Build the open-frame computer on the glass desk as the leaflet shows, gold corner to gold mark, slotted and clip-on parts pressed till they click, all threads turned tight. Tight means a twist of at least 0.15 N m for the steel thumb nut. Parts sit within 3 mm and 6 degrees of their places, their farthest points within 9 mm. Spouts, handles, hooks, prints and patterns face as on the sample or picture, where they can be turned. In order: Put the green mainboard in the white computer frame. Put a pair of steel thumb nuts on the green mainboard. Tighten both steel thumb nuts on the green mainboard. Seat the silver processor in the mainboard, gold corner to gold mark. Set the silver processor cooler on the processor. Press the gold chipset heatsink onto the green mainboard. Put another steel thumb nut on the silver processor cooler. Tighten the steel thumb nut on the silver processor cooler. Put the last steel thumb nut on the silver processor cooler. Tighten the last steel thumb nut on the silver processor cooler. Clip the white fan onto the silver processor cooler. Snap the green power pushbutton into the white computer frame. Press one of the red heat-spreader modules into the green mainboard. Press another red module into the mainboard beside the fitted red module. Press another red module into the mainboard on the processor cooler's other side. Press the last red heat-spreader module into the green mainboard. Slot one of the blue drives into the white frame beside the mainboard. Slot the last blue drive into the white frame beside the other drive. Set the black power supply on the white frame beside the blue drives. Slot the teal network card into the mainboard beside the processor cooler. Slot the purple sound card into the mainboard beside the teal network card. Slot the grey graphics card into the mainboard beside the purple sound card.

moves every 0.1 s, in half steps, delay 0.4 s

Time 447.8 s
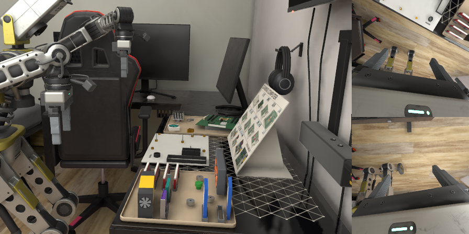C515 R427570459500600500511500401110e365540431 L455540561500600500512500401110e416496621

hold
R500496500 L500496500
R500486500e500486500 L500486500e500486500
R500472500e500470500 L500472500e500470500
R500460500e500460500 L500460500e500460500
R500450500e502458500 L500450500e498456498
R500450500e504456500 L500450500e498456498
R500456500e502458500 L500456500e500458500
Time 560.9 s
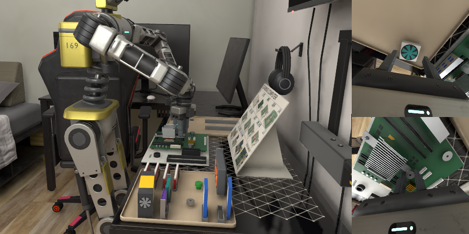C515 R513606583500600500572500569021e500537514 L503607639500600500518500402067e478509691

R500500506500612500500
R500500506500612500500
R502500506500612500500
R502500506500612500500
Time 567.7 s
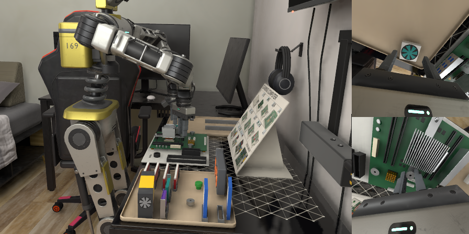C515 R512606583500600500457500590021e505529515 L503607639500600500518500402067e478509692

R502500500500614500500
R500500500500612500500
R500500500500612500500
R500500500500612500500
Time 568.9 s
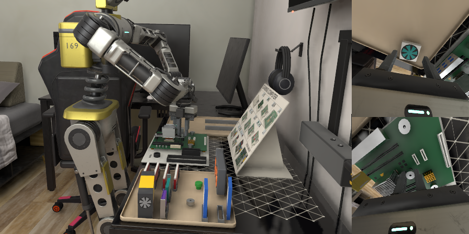C515 R513606584501600500588499453021e495546514 L503607639500600500518500402067e478509692

R500498500500612500500e473526510
R500498500500612500500
R500498500500614500500
R500498500500614500500
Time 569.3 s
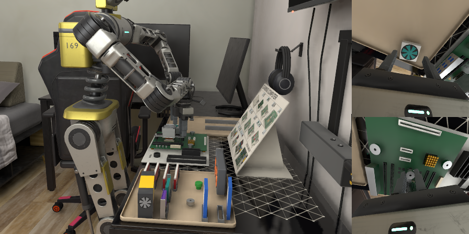C515 R513606583500600499524499403021e489552515 L503607639500600500518500402067e478509691

R500498500500612500500e467522520
R500498500500612500500
R500498500500608500500
R500498500500582500500
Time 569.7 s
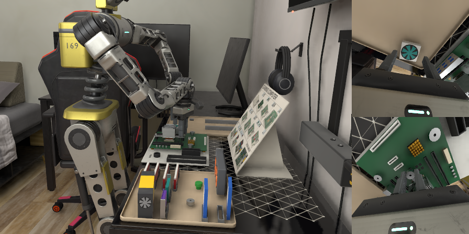C515 R513606583500600499444500417021e482558518 L503607639500600500518500402067e478509692

R500498500500552500510e487508511
R500498500500526500508
hold
hold
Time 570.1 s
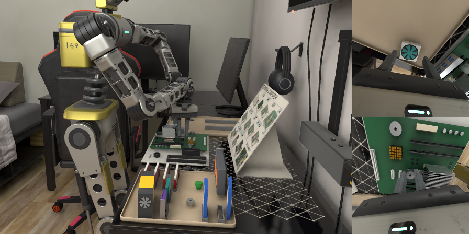C515 R513606583500600500402500482021e474563523 L503607639500600500518500402067e478509691

R500502502500500500500
R500502500
hold
hold
hold
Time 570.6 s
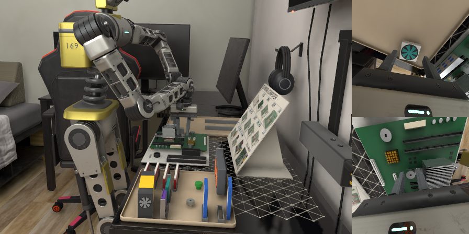C515 R513606583500600500400500499029e473564525 L503607639500600500518500402067e478509692

R500500500500456500500
R500500500500410500500
R500500500500392500500e538478473
R500500500500392500500
R500500500500394500500
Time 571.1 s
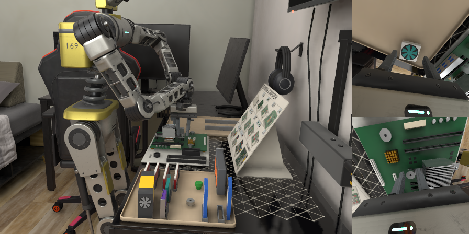C515 R513606583500600500400500499029e473564525 L503607639500600500518500402067e478509692

R500498500502394502500
R500498500500392502500e535472482
R500500500500392500500
R500500500500392500500
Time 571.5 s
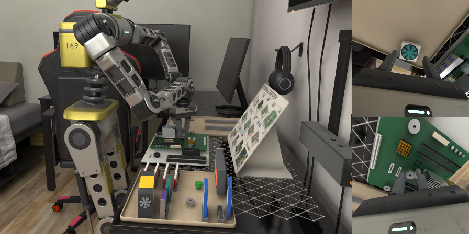C515 R513606583500600499425500433029e480560520 L503607639500600500518500402067e478509692

R500500500500392500500
R502500500500392500500
R500500500500394502500e529468492
R500500500500394502500
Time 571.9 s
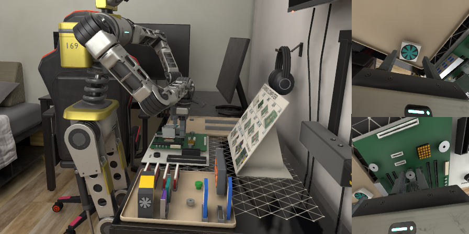C515 R513606583500600499496499400029e487555516 L503607639500600500518500402067e478509692

R500500500500392500500
R500500500502392500500
R500498500502392500500
R500498500500392500500
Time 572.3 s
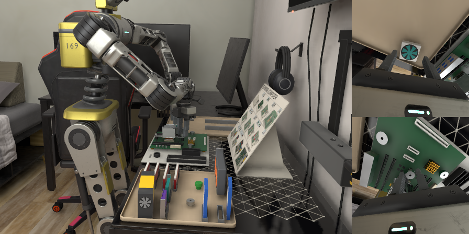C515 R512606584500600500569500427029e492549514 L503607639500600500518500402067e478509692

R500500502500392500500
R500500502500392500500e520468503
R500500500500392500500
R500500500500392500500
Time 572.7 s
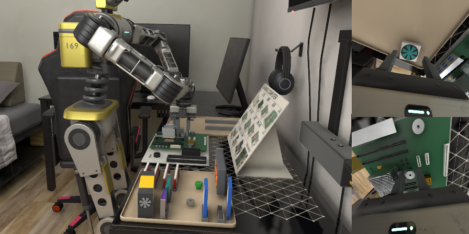C515 R513606583500600500600500499029e497543513 L503607639500600500518500402067e478509692

R500500500500392500500
R500498500500392500500
R500500500500394500500
R500500500500394500500
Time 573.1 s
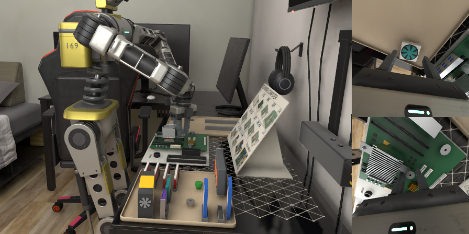C515 R513606584500600500570500571029e501537514 L503607639500600500518500402067e478509692

R500500500500392500500
R500498500500392500500
R500500500500392500500e510476507
R500500500500392500500
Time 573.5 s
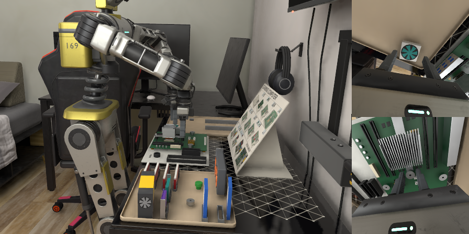C515 R512606584500600500499500600029e503532515 L503607639500600500518500402067e478509692

R500500500500400500500
R500500500500436502500
hold
R500500500500496500500
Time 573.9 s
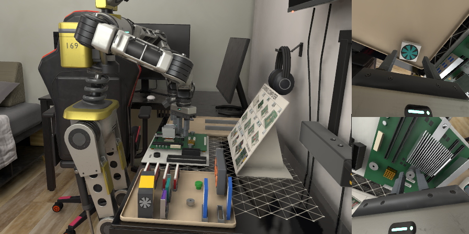C515 R512606583500600500427500569029e505527516 L503607639500600500518500402067e478509691

R500500500500500500471
hold
hold
hold
